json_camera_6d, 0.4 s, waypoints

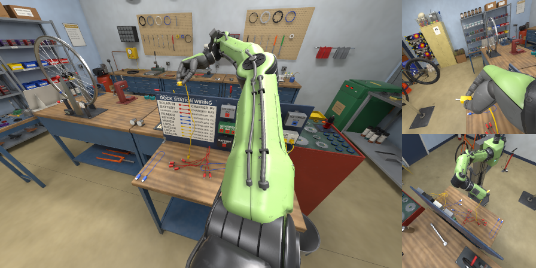R -80 -215 547, -41 91 -11, -83 -32 46, 1, tips 13 36 123, 16 59 125, 7 45 63, -10 44 56. Base. Head -60 36. Camera 713, 0 -81 -58
{"arm": {"position": [-0.080, -0.215, 0.547], "rotation": [-0.385, -0.278, -0.880, -0.828, -0.318, 0.462], "gripper": 0.001, "thumb": [0.013, 0.036, 0.123], "index": [0.016, 0.059, 0.125], "middle": [0.007, 0.045, 0.063], "ring": [-0.010, 0.044, 0.056]}, "base": [0.000, 0.000, 0.000], "head": [-1.044, 0.620]}

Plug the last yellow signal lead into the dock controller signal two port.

{"arm": {"position": [-0.077, -0.239, 0.526], "rotation": [-0.399, -0.235, -0.886, -0.824, -0.333, 0.459], "gripper": 0.000, "thumb": [0.015, 0.055, 0.116], "index": [0.019, 0.039, 0.117], "middle": [0.007, 0.045, 0.063], "ring": [-0.010, 0.044, 0.056]}, "base": [0.000, 0.000, 0.000], "head": [-1.043, 0.620]}
